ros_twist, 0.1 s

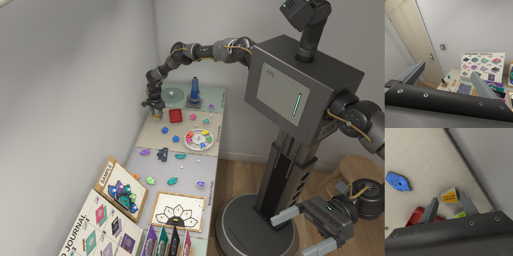R 295 -730 33, 0 0 -100, 36 -93 0, 52. L 533 393 589, 96 -22 -15, -27 -86 -44, 110. Base. Camera 881 507 1199, -41 -60 -69, -82 57 0

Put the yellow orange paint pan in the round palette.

right_twist: {linear: {x: 0.001, y: -0.001, z: -0.025}, angular: {x: 0.00, y: 0.00, z: 0.00}}
right_gripper: {position: 0.052}
left_twist: {linear: {x: 0.000, y: 0.000, z: 0.000}, angular: {x: 0.00, y: 0.00, z: 0.00}}
left_gripper: {position: 0.110}
cmd_vel: {linear: {x: 0.000, y: 0.000}, angular: {z: 0.00}}
